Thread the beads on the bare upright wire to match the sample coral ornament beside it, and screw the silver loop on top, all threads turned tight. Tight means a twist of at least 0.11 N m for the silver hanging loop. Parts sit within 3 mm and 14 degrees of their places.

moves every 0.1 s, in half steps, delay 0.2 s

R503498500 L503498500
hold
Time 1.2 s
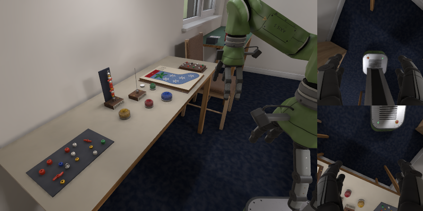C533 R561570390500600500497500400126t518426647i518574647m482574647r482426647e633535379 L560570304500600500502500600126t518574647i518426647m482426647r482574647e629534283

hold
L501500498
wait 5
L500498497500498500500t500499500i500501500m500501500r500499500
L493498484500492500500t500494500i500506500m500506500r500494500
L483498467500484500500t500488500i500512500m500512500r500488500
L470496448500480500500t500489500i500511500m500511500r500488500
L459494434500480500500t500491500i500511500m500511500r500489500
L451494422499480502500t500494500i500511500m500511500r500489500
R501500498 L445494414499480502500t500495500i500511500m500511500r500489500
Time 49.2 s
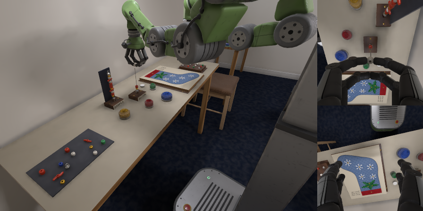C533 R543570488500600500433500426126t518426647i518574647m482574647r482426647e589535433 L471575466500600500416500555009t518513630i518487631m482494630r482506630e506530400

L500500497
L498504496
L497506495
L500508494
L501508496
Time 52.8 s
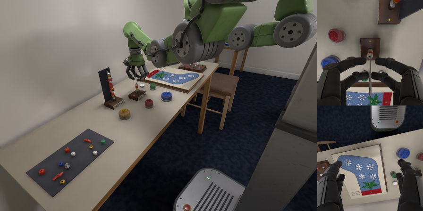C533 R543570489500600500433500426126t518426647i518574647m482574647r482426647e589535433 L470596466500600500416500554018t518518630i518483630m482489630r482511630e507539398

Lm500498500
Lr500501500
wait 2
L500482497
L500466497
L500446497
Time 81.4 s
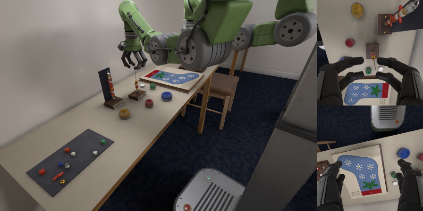C533 R543570489500600500433500426126t518426647i518574647m482574647r482426647e589535433 L467576451500600501418499557026t518521631i518479631m482479631r482521631e507537389

L473524390497506500500
L469526392498506499500
L463526395498506499500
L459526397497506500500
L454526400499506502500
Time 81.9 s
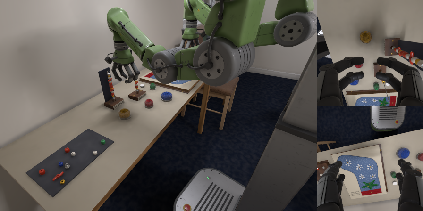C533 R543570488500600500433500426126t518426647i518574647m482574647r482426647e589535433 L460581426500600501421499561026t518521631i518479631m482479631r482521631e510542374

L448528403
L443528407497504500500
L442528408497506500500
L440526410500506500500
L442526411500506500500
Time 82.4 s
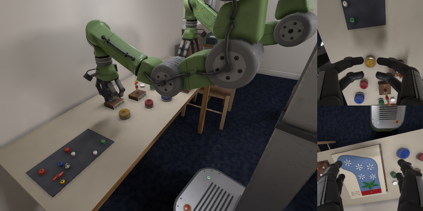C533 R543570488500600500433500426126t518426647i518574647m482574647r482426647e589535433 L445589399500600500424500565026t518521631i518479631m482479631r482521631e509547360

L440526410499506502500
L440526410499506502500
L442526411499504502500
L442526411499504502500
L442526411499506502500
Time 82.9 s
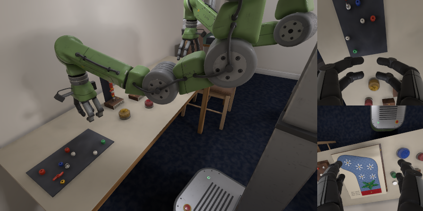C533 R543570488500600500433500426126t518426647i518574647m482574647r482426647e589535433 L431595378501600501427500569026t518521631i518479631m482479631r482521631e504548355

L439526411500506503500
L439526411500506503500
L442526411499506502500
L444524415499506502500
L447524420
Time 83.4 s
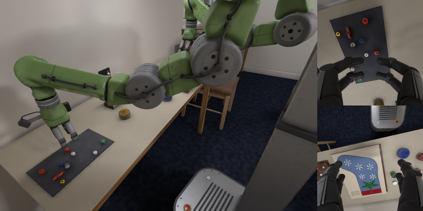C533 R543570488500600500433500426126t518426647i518574647m482574647r482426647e589535433 L415603355501600501431500572026t518521631i518479631m482479631r482521631e493546348

L460528439500504503500
L474532459500506503500
L487528481
L495518493
L501508498
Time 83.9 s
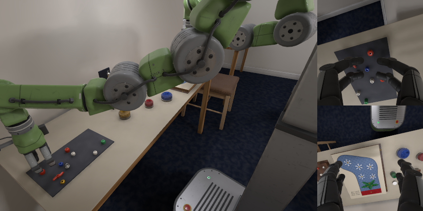C533 R542570488500600500433500426126t518426647i518574647m482574647r482426647e589535433 L404612339501600501434500575026t518521631i518479631m482479631r482521631e481542341

L503502500499500502500
hold
hold
hold
L503496503
L505496504
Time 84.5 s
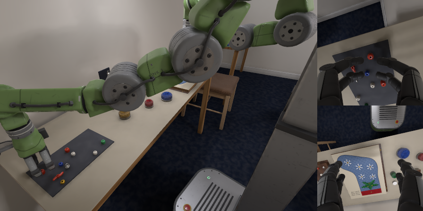C533 R542570488500600500433500426126t518426647i518574647m482574647r482426647e589535433 L404613338500600500434500575026t518521631i518479631m482479631r482521631e481543341

L505496504
hold
hold
hold
L503508500
L503520500
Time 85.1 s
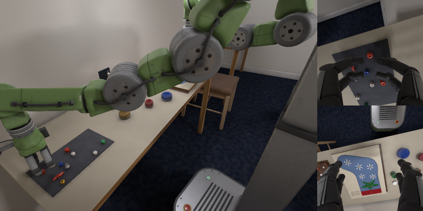C533 R542570488500600500433500426126t518426647i518574647m482574647r482426647e589535433 L404613339500600500434500575026t518521631i518479631m482479631r482521631e481543342

L503532500
L503536500
L503528500
L503516500
hold
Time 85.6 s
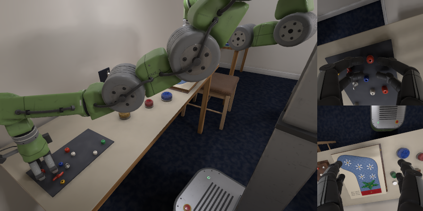C533 R542570488500600500433500426126t518426647i518574647m482574647r482426647e589535433 L404620339500600500434500575026t518521631i518479631m482479631r482521631e480544342

hold
Lt500497500i500503500m500503500r500497500
Lt500495500i500505500m500505500r500495500
Lt500495500i500505500m500505500r500495500
Li500505500m500505500r500495500
Lt500498500i500505500m500505500r500495500
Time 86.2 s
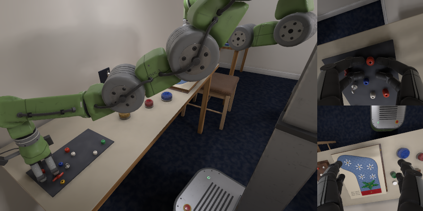C533 R543570488500600500433500426126t518426647i518574647m482574647r482426647e589535433 L404621339500600500434500575019t518517630i518482630m482482631r482518631e480544342

Lt500498500i500505500m500505500r500495500
Lt500502500i500499500m500505500r500495500
Li500499500m500505500r500495500
Lm500505500r500495500
Lm500505500r500495500
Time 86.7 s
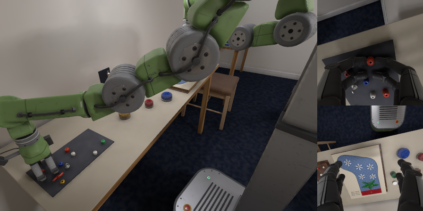C533 R543570488500600500433500426126t518426647i518574647m482574647r482426647e589535433 L404621339500600500434500575014t518516631i518486631m482489631r482511631e480544342

Lt500498500i500501500m500501500r500499500
Lt500495499i500505498m500503498r500497498
Lt500493498i500508497m500506496r500494496
hold
Li500507497
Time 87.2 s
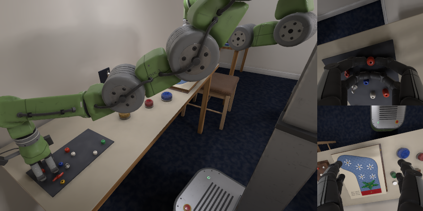C533 R543570488500600500433500426126t518426647i518574647m482574647r482426647e589535433 L404621339500600500434500575014t518516631i518486630m482493630r482507631e480544342

hold
hold
L503480500
L503460500
L506438508499498502500
L516428521500496500500
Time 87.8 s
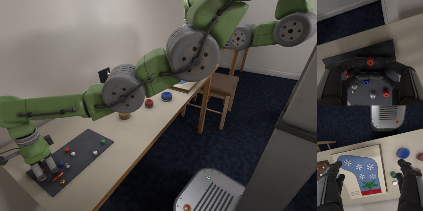C533 R542570488500600500433500426126t518426647i518574647m482574647r482426647e589535433 L404619339500600500434500575011t518514631i518487630m482494630r482506630e481544342

L531434550500494500500
L546450576500494500500
L557464591500494497500
L558466595500494497500
L558468595501494498500
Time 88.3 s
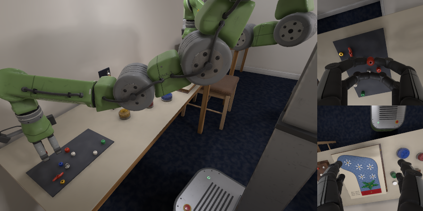C533 R543570488500600500433500426126t518426647i518574647m482574647r482426647e589535433 L409605348499600500432499573011t518514631i518487630m482494630r482506630e487545345

L560470593501494498500
L560470593501494498500
L558470595
L558470595501496498500
L557472593501494498500
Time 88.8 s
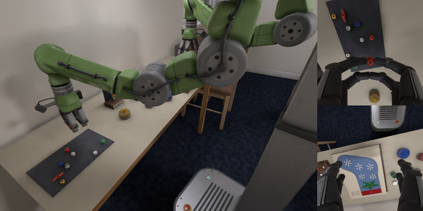C533 R543570488500600500433500426126t518426647i518574647m482574647r482426647e589535433 L425596374499600500428499569011t518514631i518487630m482494630r482506630e500547355

L557470593501494498500
L557470593501494498500
L558470592500494497500
L557470591500494500500
L555470592500494500500
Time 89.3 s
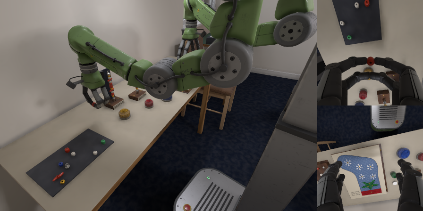C533 R543570488500600500433500426126t518426647i518574647m482574647r482426647e589535433 L438590396499600500425499566011t518514631i518487630m482494630r482506630e505546361

L554470594501496498500
L551470594501496498500
L548472594501494498500
L547474596501494498500
L545474599503494500500
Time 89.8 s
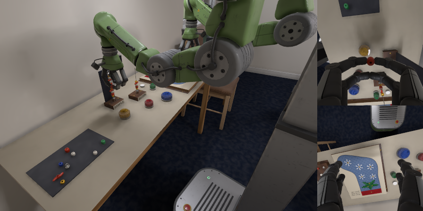C533 R543570488500600500433500426126t518426647i518574647m482574647r482426647e589535433 L454581423500600499421500562011t518514631i518487630m482494630r482506630e507541374

L542474599502494501500
L537474598
L536478596501496498500
L533482591503494500500
L527492576503494500500
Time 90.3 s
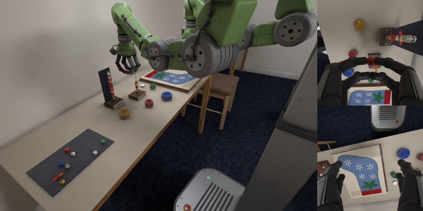C533 R543570488500600500433500426126t518426647i518574647m482574647r482426647e589535433 L464575449500600499418500558011t518514631i518487630m482494630r482506630e506535391

L522500558503494500500
L513506534
L505508515
L503506503
hold
